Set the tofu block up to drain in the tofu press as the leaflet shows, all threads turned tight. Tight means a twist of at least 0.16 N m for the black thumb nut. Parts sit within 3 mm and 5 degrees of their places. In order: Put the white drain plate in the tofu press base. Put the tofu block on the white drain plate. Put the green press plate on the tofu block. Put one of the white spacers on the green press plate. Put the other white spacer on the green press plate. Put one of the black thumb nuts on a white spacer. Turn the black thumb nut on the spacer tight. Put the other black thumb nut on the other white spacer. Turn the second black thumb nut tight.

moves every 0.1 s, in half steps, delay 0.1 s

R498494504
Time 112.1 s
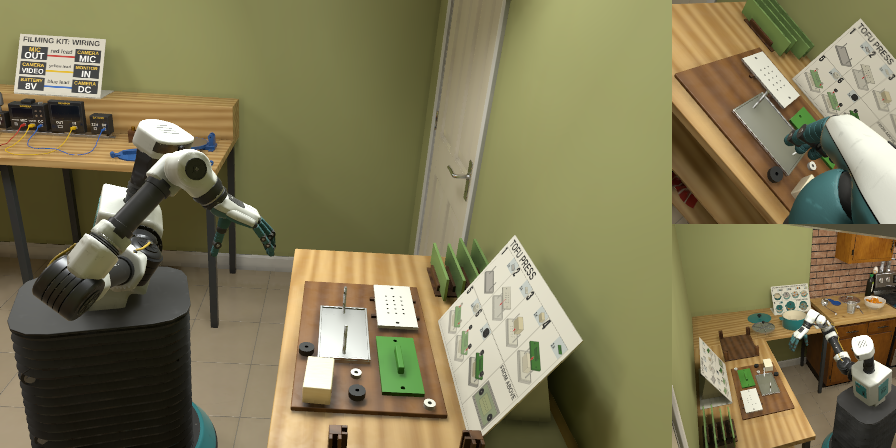C525 R459641517500600500595500530096t515488623i521606624m504606625r487607622l472604602e385643473

R497492502
R497486502e509500495
R496476500e509494492
R494468501e508484490
R495462503499500498500e506476491
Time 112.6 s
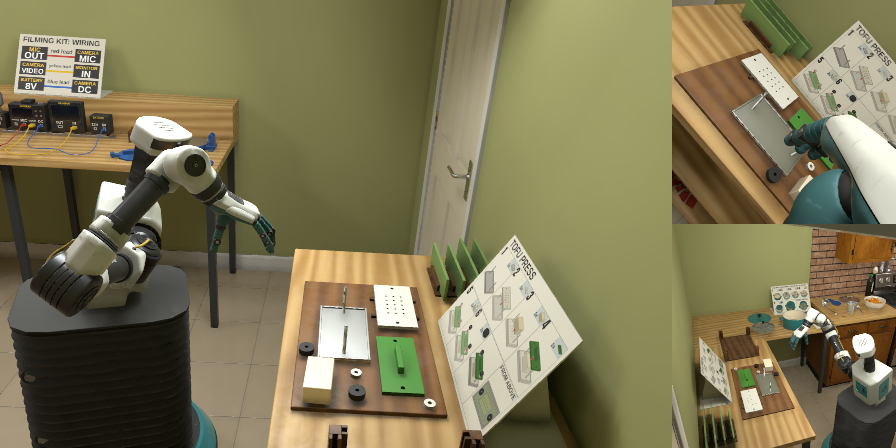C525 R459638517500600500595500530096t515488623i521606624m504606625r487607622l472604602e384639473

R498456504e506466491
R498448504e499452494
R498442504502500499500e487438498
R498438504e475424506
R498444504e482432504
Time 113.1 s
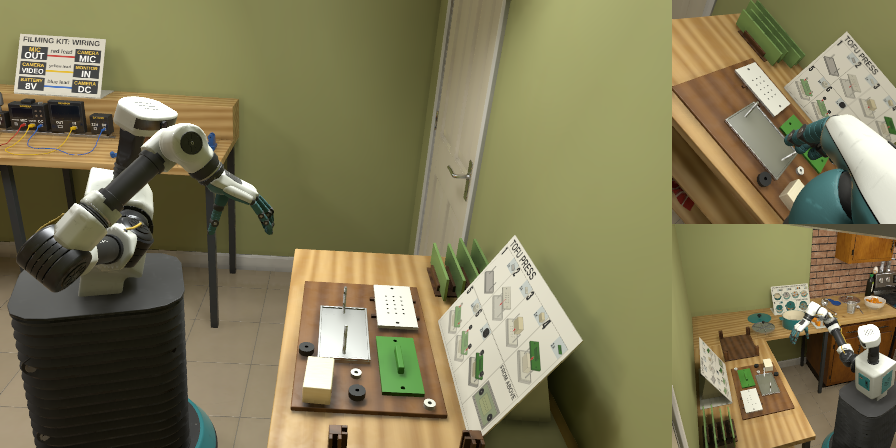C525 R458625517501600501595499531096t515488623i521606624m504606625r487607622l472604602e379623473

R498448504e492444498
R499454503e502458492
R501454502e499454494
R499456503e499456494
R499456506e499458494
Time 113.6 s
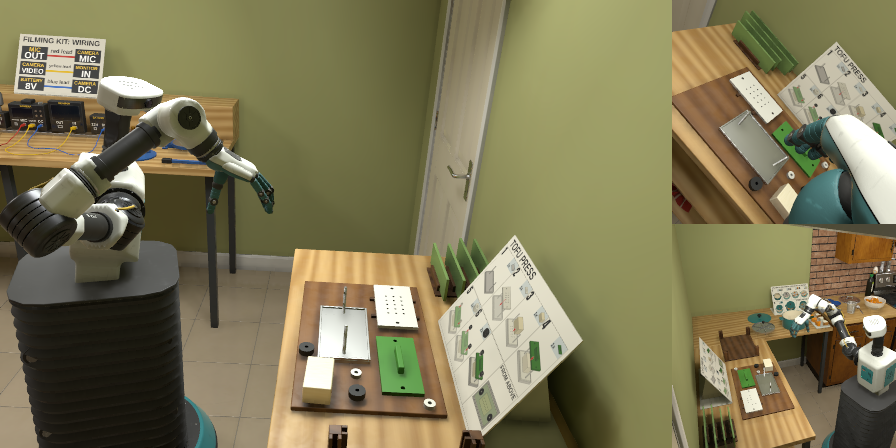C525 R458615517501600501595499530096t515488623i521606624m504606625r487607622l472604602e376610474

R500458504e503462493
R500458504e501458494
R500458504e500458496
R499456503e498456497
R499454503e498454497
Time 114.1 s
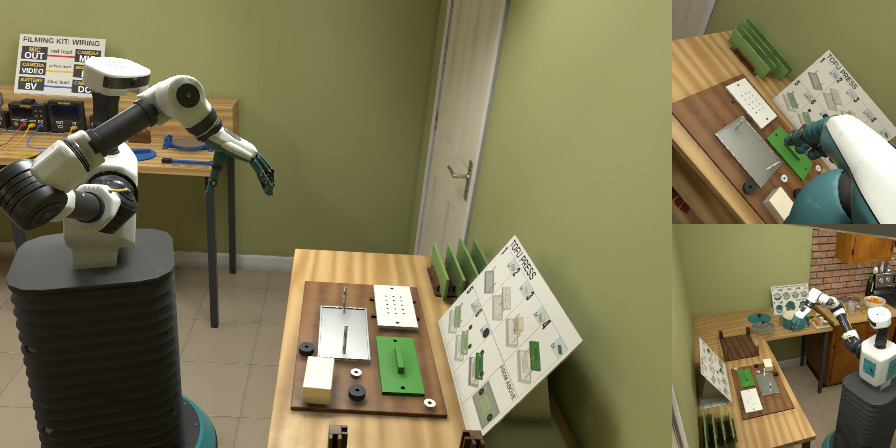C525 R458605517501600501595499531096t515488623i521606624m504606625r487607622l472604602e374596474

R500454504e498454497
R502456503e501456497
R502456503e501456497
R500458504e501456497
R500460504e501462494
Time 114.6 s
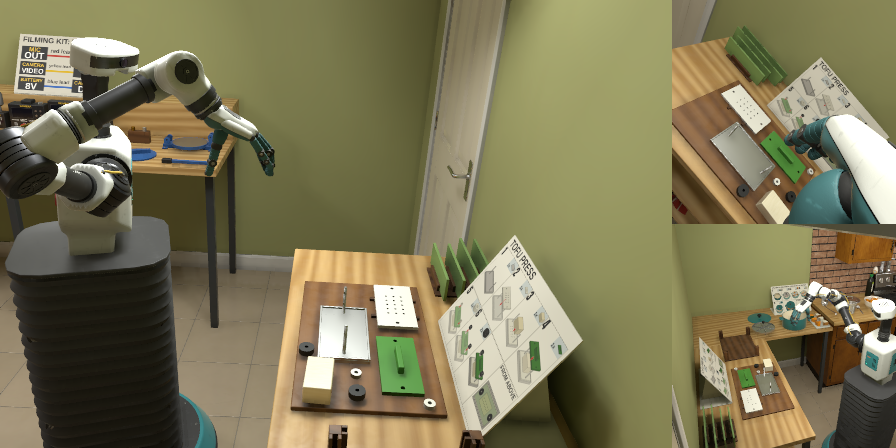C525 R458594517501600501595499531096t515488623i521606624m504606625r487607622l472604602e371582475

R500460504e502462496
R502458503e501458497
R502458503498500501500e502456499
R503460505e506462494
R503456505e505460492
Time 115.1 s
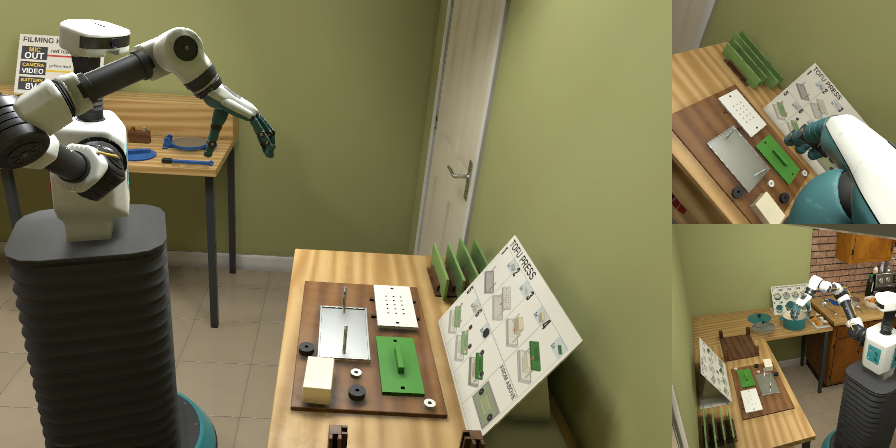C525 R458584517500600500595500531096t515488623i521606624m504606625r487607622l472604602e369569476

R503454505e505460492
R502450503e502456496
R502450503e501454497
R502454503e504460495
R503456505e504462495
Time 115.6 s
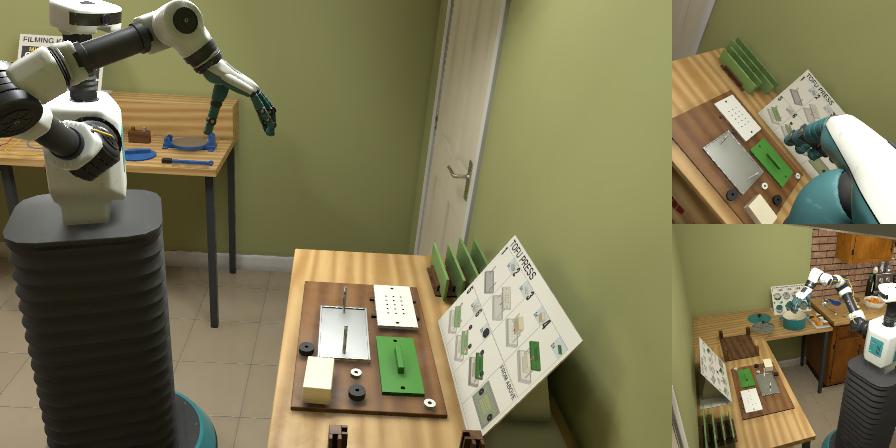C525 R459573517500600500595500531096t515488623i521606624m504606625r487607622l472604602e369556476

R503456505e506464494
R503456505e506464494
R503456505e507466493
R501458506e506468491
R502460503e510474489
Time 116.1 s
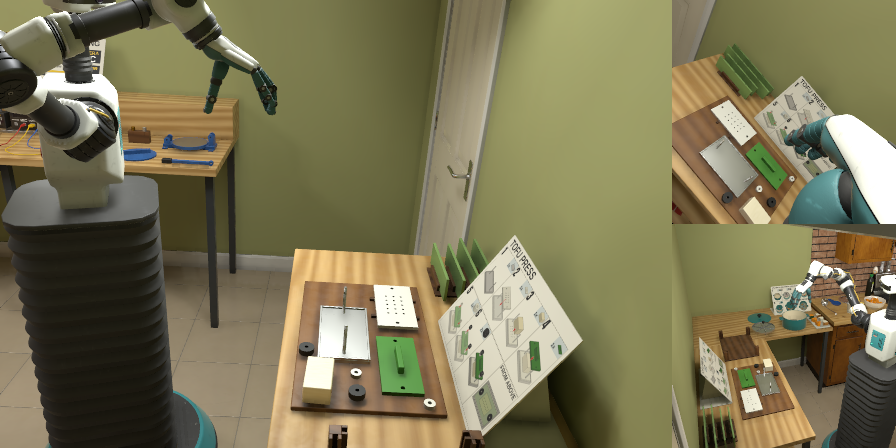C525 R459562517500600500595500531096t515488623i521606624m504606625r487607622l472604602e368544476

R502468503e516486483
R502476503e516494483
R503482505e512496488
R501490506e507500493
hold
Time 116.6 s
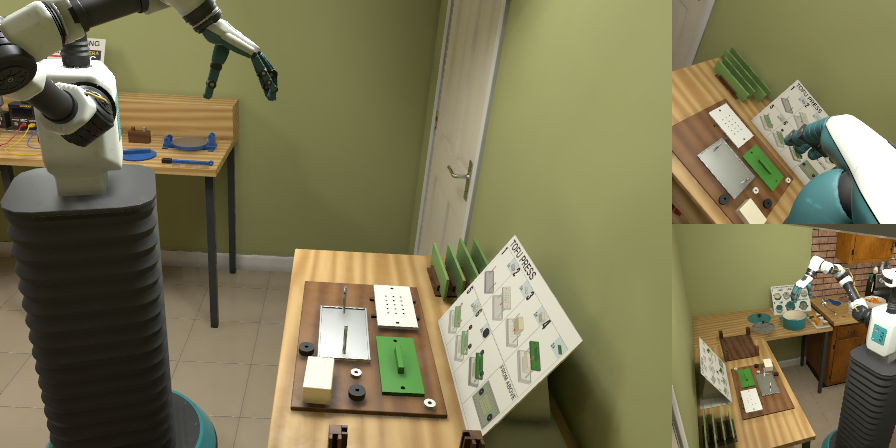C525 R459556517500600500595500531096t515488623i521606624m504606625r487607622l472604602e370538474

R500496504
hold
hold
hold
B502500498
B509500489
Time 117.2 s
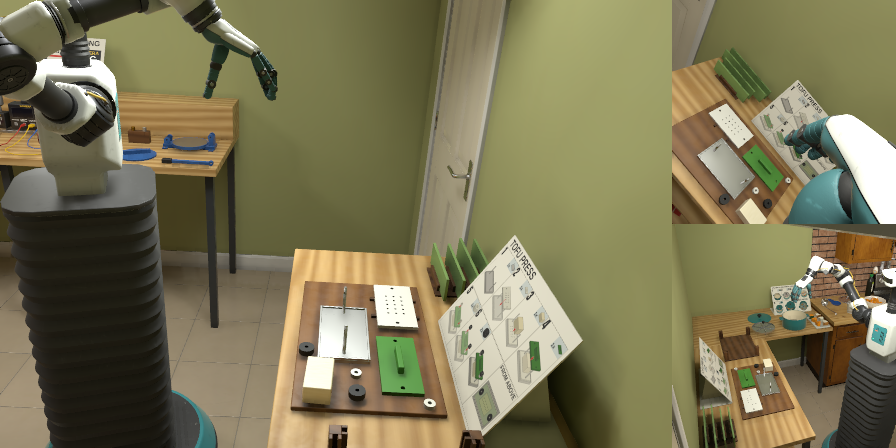C525 R459556517501600500595499531096t515488623i521606624m504606625r487607622l472604602e370538474

B519500477
B528500465
B537499455
B542499448
B545499445
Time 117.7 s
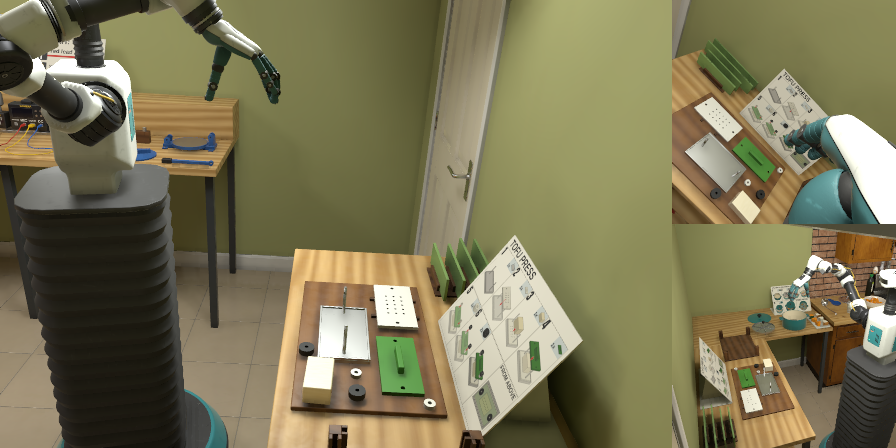C525 R463556508501600500598499519096t515488623i521606624m504606625r487607622l472604602e370537478

B545499445
R494492501500500500500 B543498447
B538499453
R497496502 B531499462
B521500474
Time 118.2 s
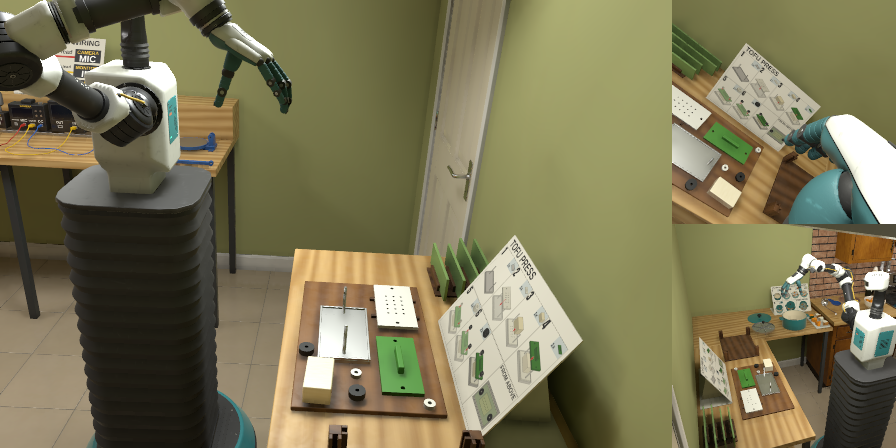C525 R469556494500600500600500499096t515488623i521606624m504606625r487607622l472604602e370538482

B511500486
hold
hold
hold
hold
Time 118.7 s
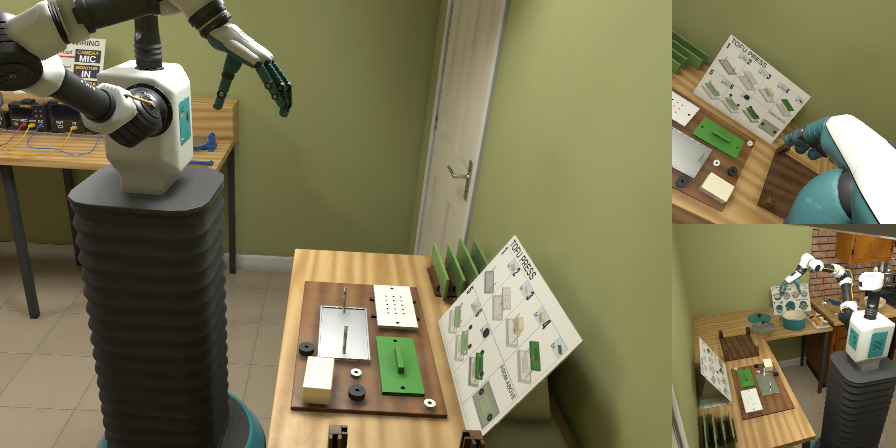C525 R468556491500600500600500496096t515488623i521606624m504606625r487607622l472604602e370538482

hold
R509498504
hold
R504496502
R506498501502500499500
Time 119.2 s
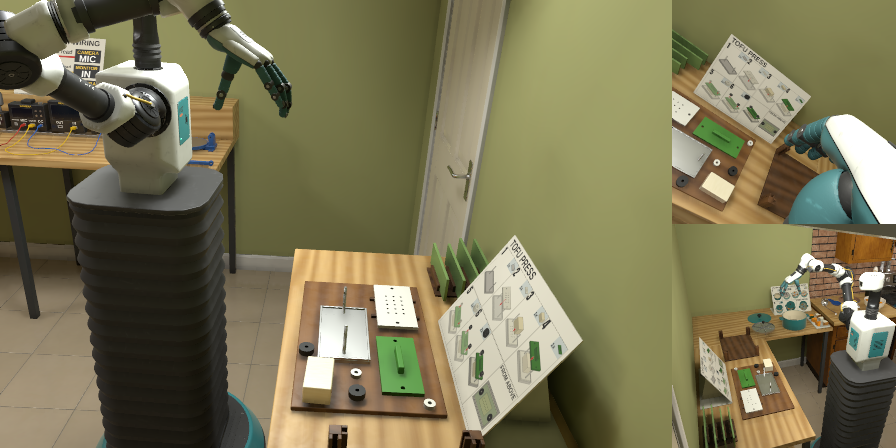C525 R469556491500600500600500496096t515488623i521606624m504606625r487607622l472604602e370537482

R507500500503500498500
R513502499503500498500
R517502497505502497500
R521504496506502499500
R523506495508500498500
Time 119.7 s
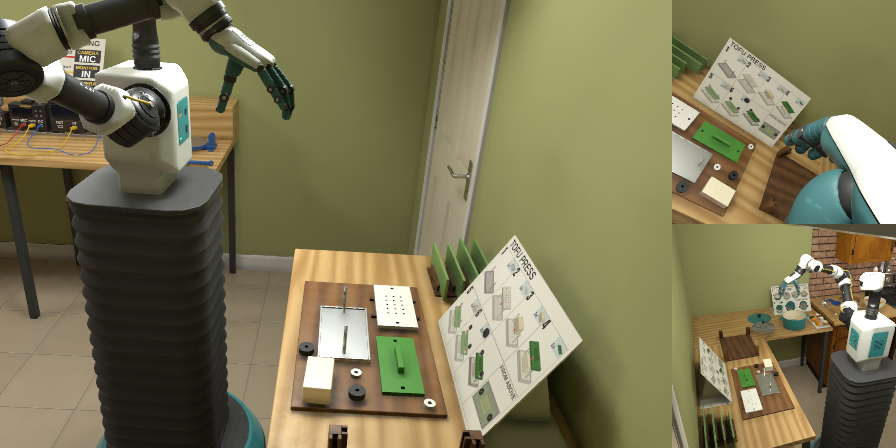C525 R470557490502600503600498495096t515488623i521606624m504606625r487607622l472604602e372541480

R527510495510502496500
R529512494510502494500
R533514492511502495500
R535516492513502494500
R538520493514504496500
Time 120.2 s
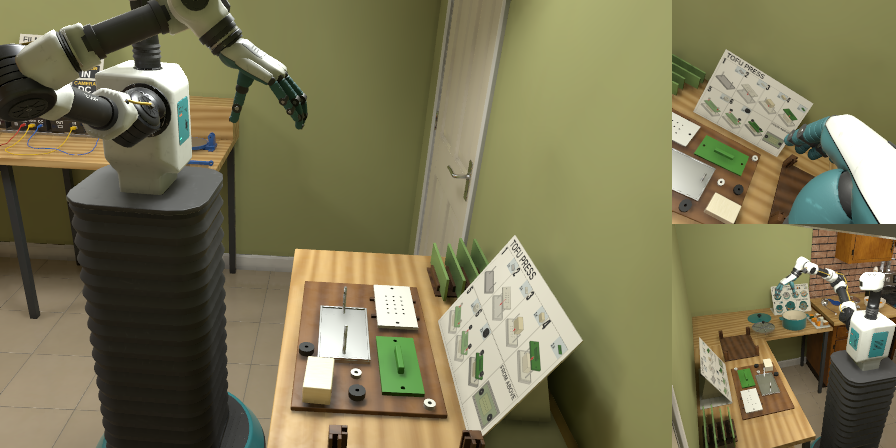C525 R478561488506599513600495493096t515488623i521606624m504606625r487607622l472604602e380551472

R542522496516504495500
R545524496516504495500
R547528497517504494500
R550532497518506496500
R554536500521506496500e554576488
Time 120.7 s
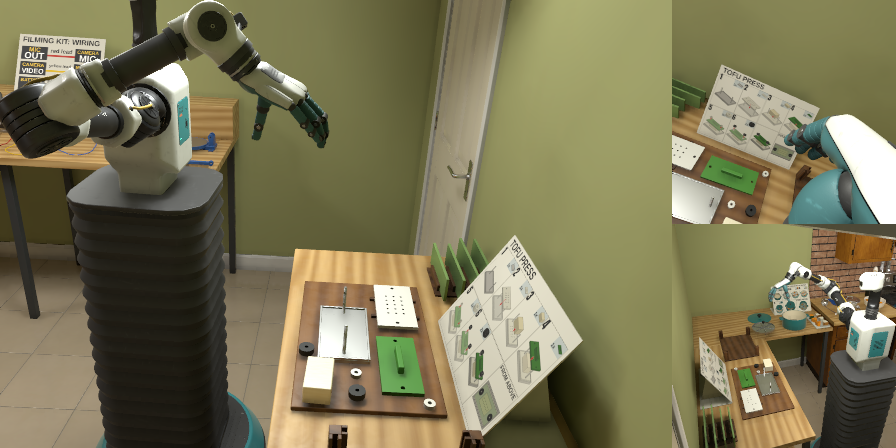C525 R488569486511595528599492489096t515488623i521606624m504606625r487607622l472604602e391568467

R554540504521506496500e556580492
R556542508522506498500e559586497
R558546511523508500500e557582505
R559548516525508499500e556580510
R560554517523508500500e554580516
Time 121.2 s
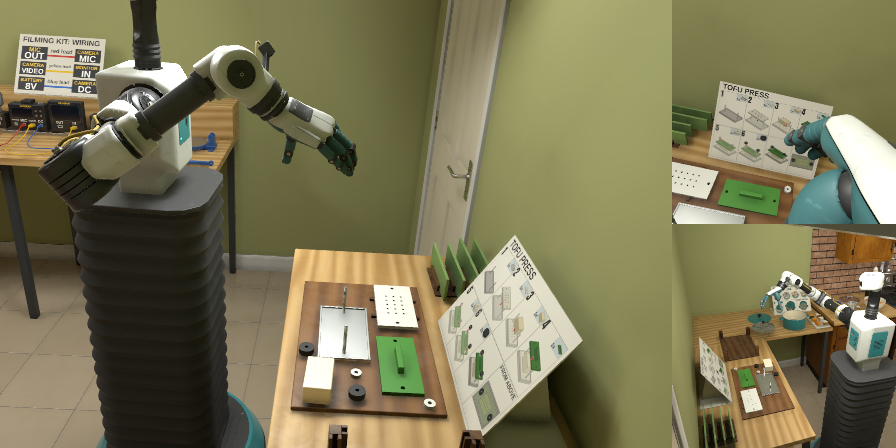C525 R501579487515588544598493482096t515488623i521606624m504606625r487607622l472604602e403584466

R562556516521508499500e557584524
R564554512517508497500
R566560509510508494500
R568564503506508494500
R568568503501510494500
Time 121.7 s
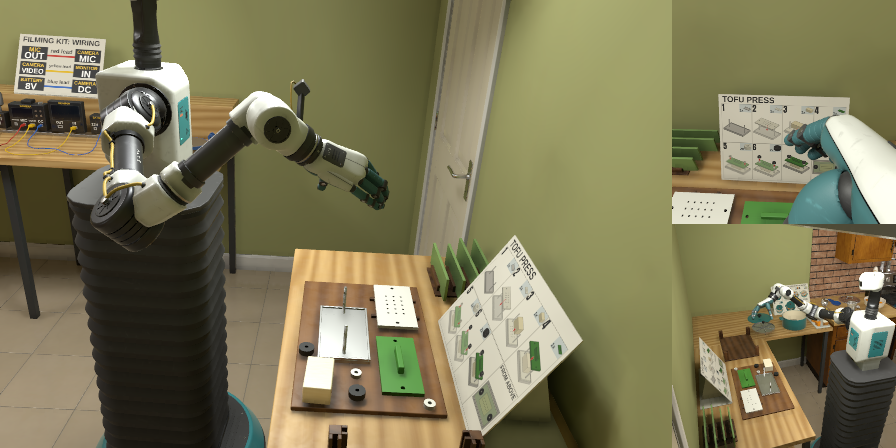C525 R517594491520579558596495474096t515488623i521606624m504606625r487607622l472604602e419606473

R566572509499510494500
R564576517497508495500
R561578526494506499500
R557580536494506501500
R553580545495506503500
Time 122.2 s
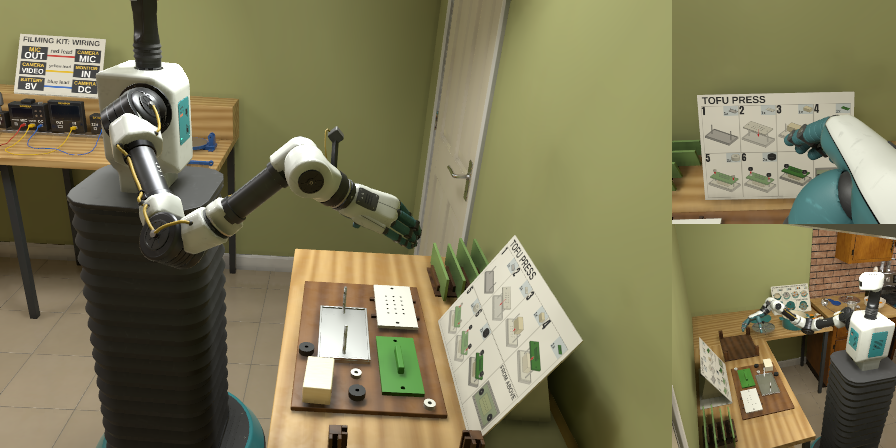C525 R537616494527579556594491467096t515488623i521606624m504606625r487607622l472604602e436626493

R550580554493504504500
R544576560491502505500
R538576566490500506500
R534574571488500507500
R528568572485498507500
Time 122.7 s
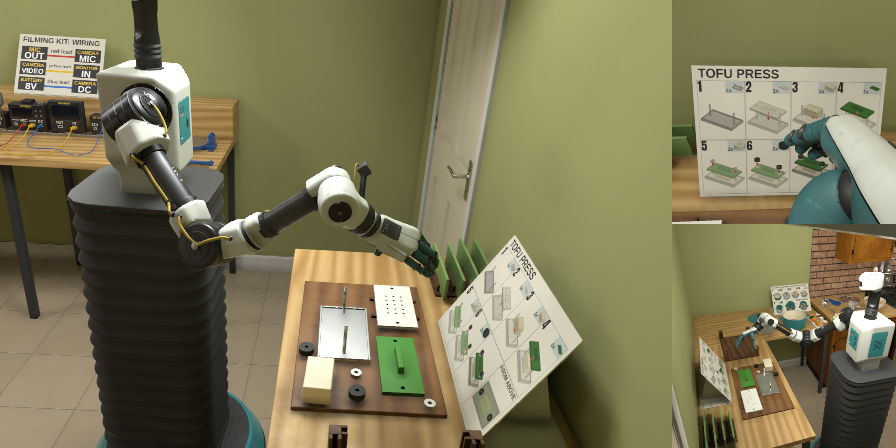C525 R548636506524583551594494466096t515488623i521606624m504606625r487607622l472604602e444635511

R523564573481494507500
R519562573476492507500
R516556572476490507500
R512548573475488508500
R509540572475486508500
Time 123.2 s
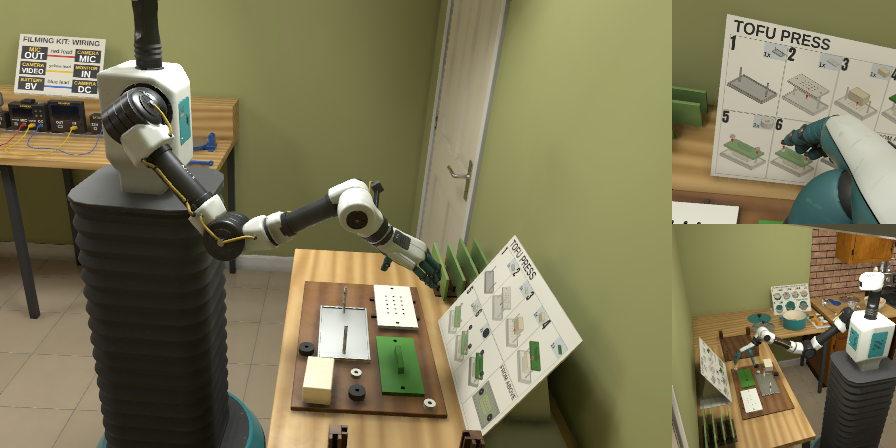C525 R554653524516591537596495472096t515488623i521606624m504606625r487607622l472604602e450640532

R504534572476486507500
R501530570475486506500
R499524564477486505500
R498518562480486505500
R498512558483486506500
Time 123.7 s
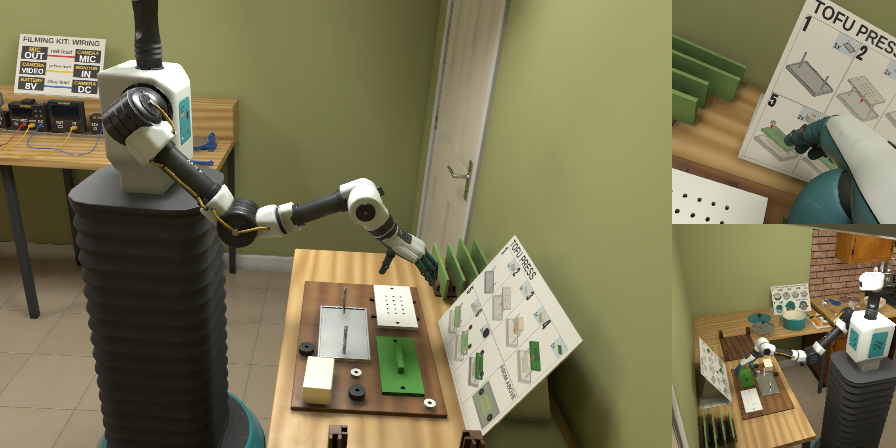C525 R555663541506598518599496485096t515488623i521606624m504606625r487607622l472604602e453639550

R496510551484488505500
R495506545486488504500
R495504541488490503500
R497500533489492502500
R497500525491494501500
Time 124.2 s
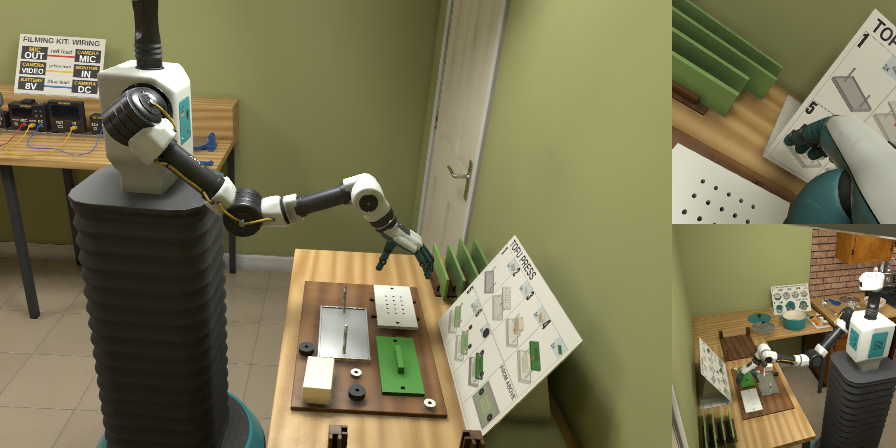C525 R555667553501600505600499496096t515488623i521606624m504606625r487607622l472604602e454638561

R498498520494494501500
R497498511
hold
R498496504
hold
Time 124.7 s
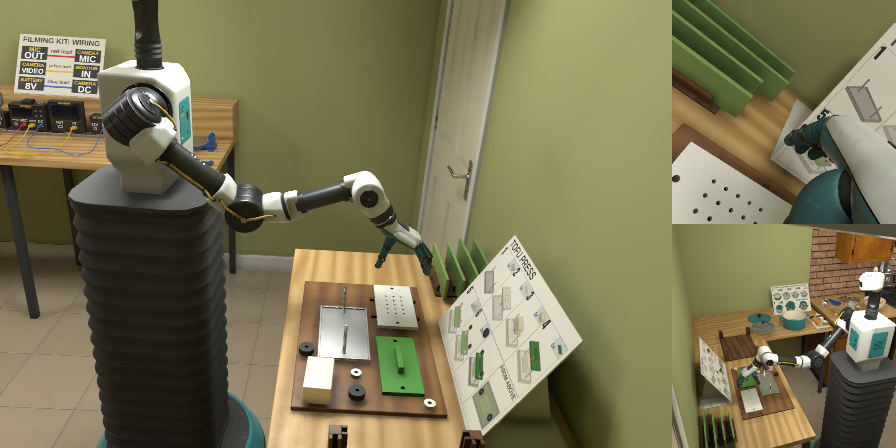C525 R554667557500600500600500500096t515488623i521606624m504606625r487607622l472604602e454637564

hold
hold
hold
hold
R495494503
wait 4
Ri501500500r500495501
Rm501500500r500472499l501485506
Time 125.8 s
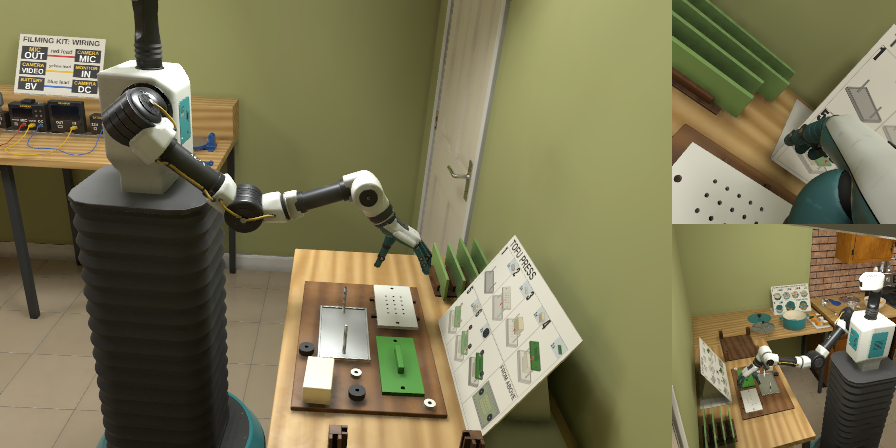C525 R554667557500600500600500500096t515488623i521606624m504606625r487607622l472604602e453637564

Ri502500500m502500500r501440477l505454502
Rr502442452l507437477
Rr505468448l506454454
Rr502494469l504483458
Rr500500490l501500481
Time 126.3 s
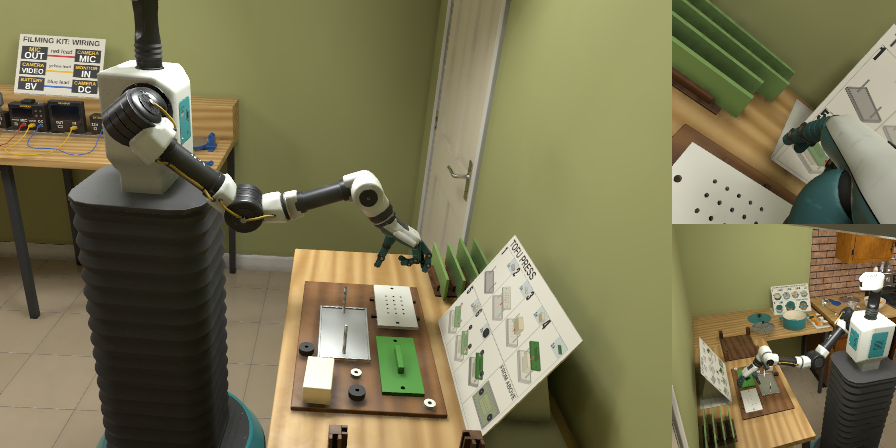C525 R554667557500600500600500500096t515488623i523606624m506606625r490540572l478537572e453637564

Rr500500498l500502495
R498504504r500500499l501500498
R494524506499500498500
R494552509l500500498
R494578509499500498500
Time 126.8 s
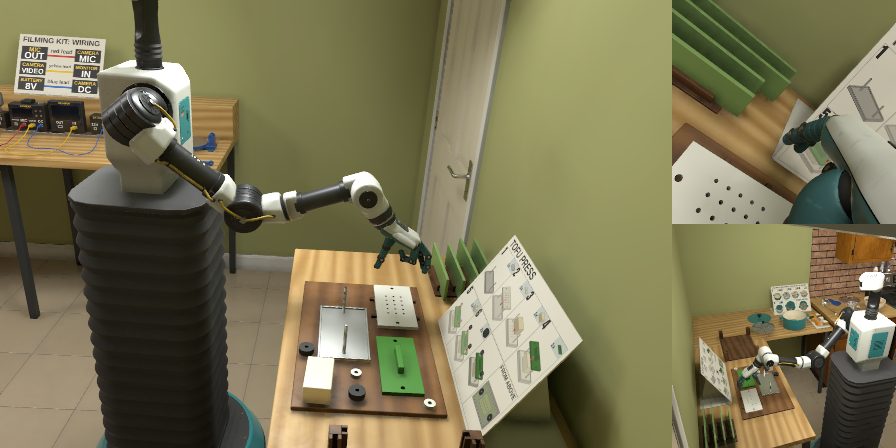C525 R554670557500600500600500500096t515488623i523606624m506606625r490540567l479538560e452638565

R496586505
R497574502499502498500
R497552502
R497524502501500497500
hold
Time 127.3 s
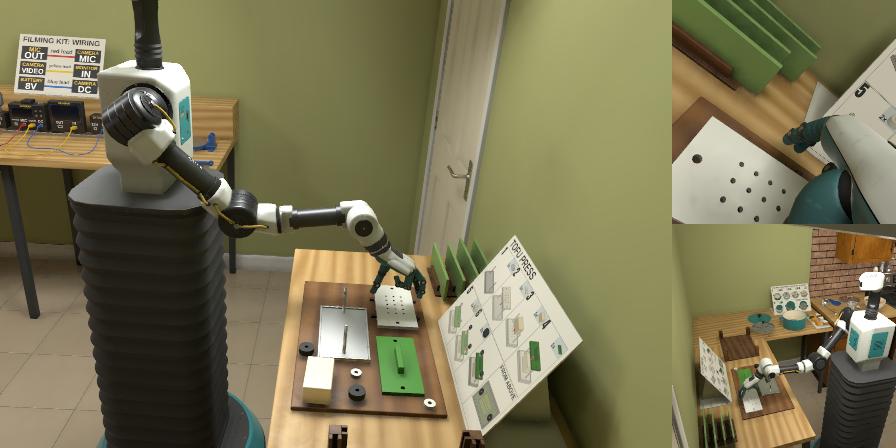C525 R553688558501600500600499499096t515488623i523606624m506606625r490540567l478539559e450641564

R498498501499500498500
hold
hold
R498512501
R497530499
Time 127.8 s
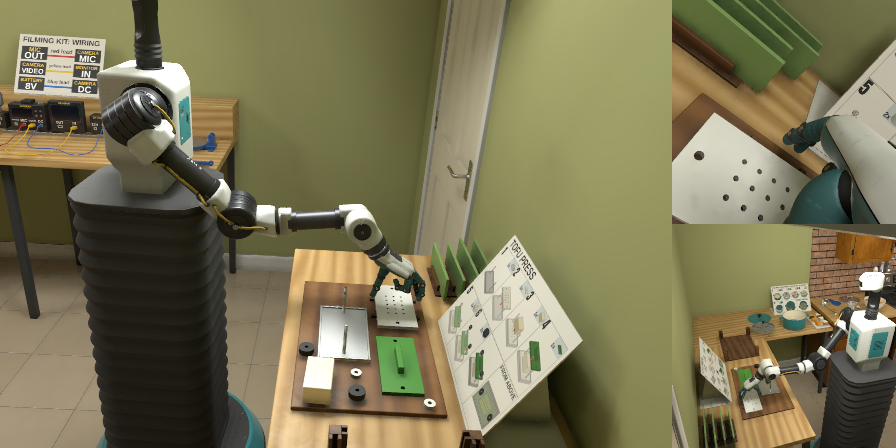C525 R553689558502600499600498499096t515488623i523606624m506606625r490540567l478539559e449641564

R496536500
R498526501t500505501i500493501m500495500
R498512501i500492501
R498502501500498500500m500495500
Ri500500501m500495500
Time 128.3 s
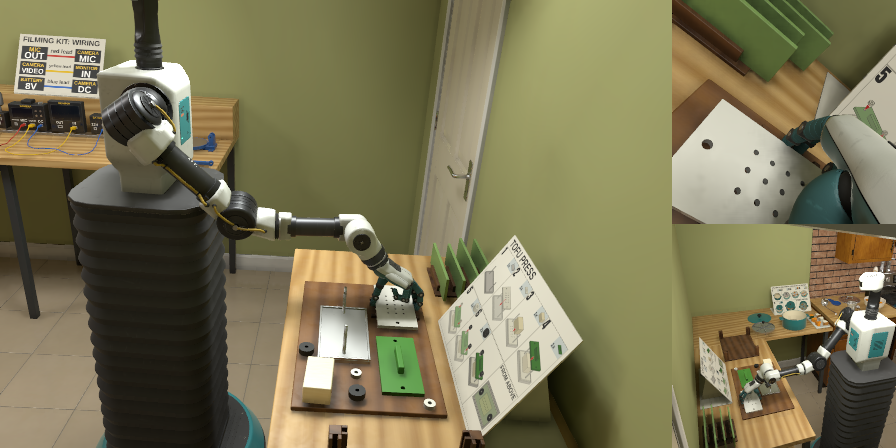C525 R553696558502600500600498499096t515489623i523602625m506603625r490540567l478539559e449641563

R497498502500500500500t500508502i500496501m500498500r500500499
R497500502t500514503i500492502m500496501r500500497l501500498
Rt500519504i500488502m500493501
Rt500519504r500500497l501501497
Rt500519503r500500497
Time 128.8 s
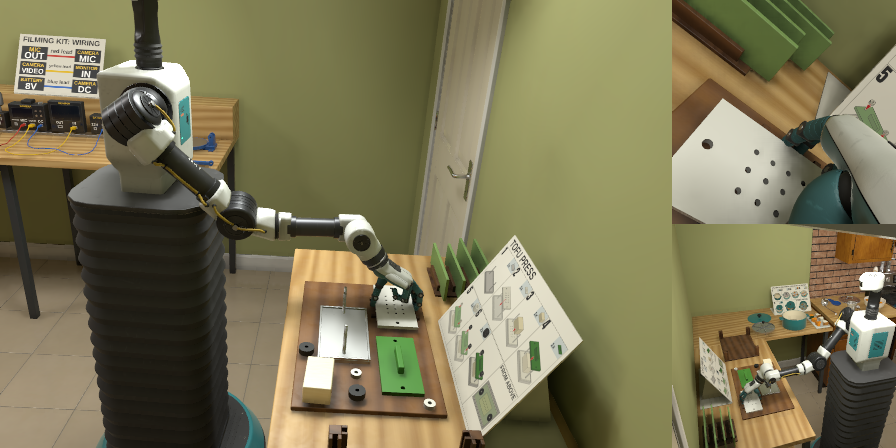C525 R553696558502600500600498500096t515490624i524601625m506602625r490540564l479539558e449641563

R499502503r500500497l501500498
Rr500500497l500500498
R498502501
Rt501519503r500500497l500500498
hold
R498498501r500501498l500501498
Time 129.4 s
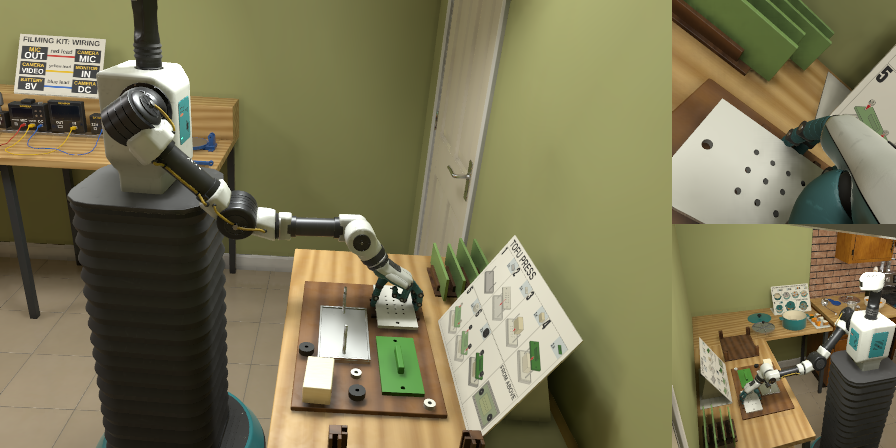C525 R553696558502600500600498500096t515490624i524601625m506601625r491540559l479540553e450641563

hold
R499496503
R498492504r499501499l500501499
R498488504
R498472501
R498458501i499489502r500501499
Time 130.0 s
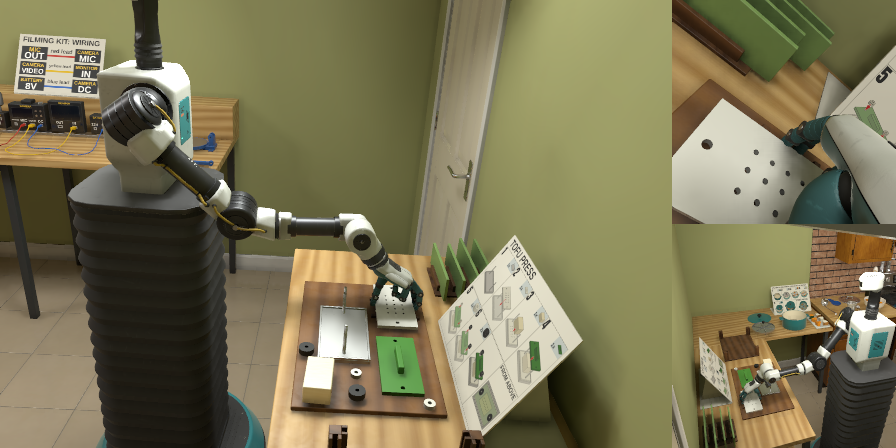C525 R553696558501600500600499500095t515491624i524601625m506602625r490541557l478541551e449641563

R498464501
hold
hold
hold
R499476503
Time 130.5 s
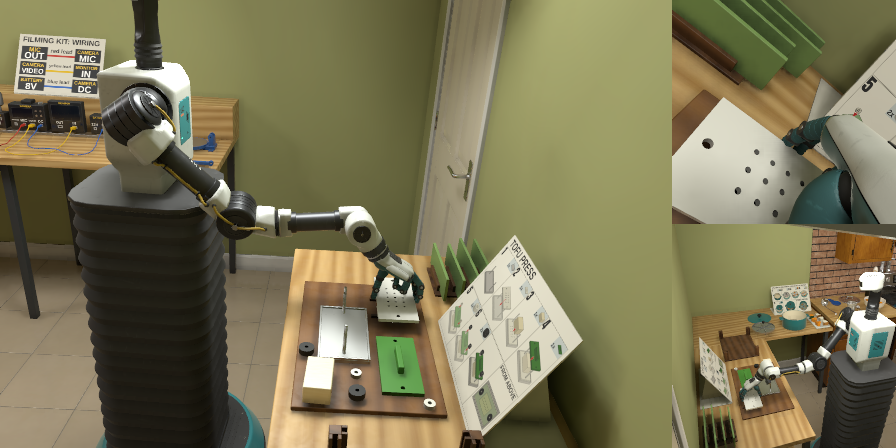C525 R553691558502600500600498500095t515491624i524601625m506602625r490542556l478542551e449641564

R496454500
R490428495
R476418484
R459422467498500501500
R444440450
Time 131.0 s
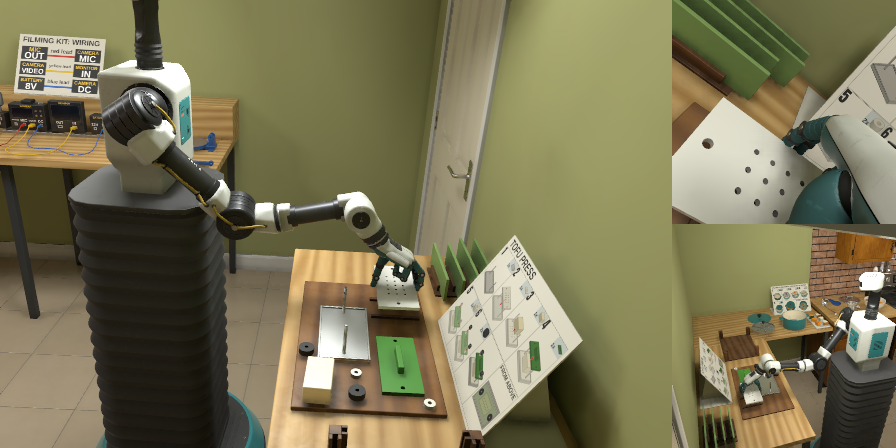C525 R551679556502600500600498500095t515491624i524601625m506602625r490542556l478542551e448642564

R432464439
R427484434498500501500
R422494430
R423498432
R429500438498500501500
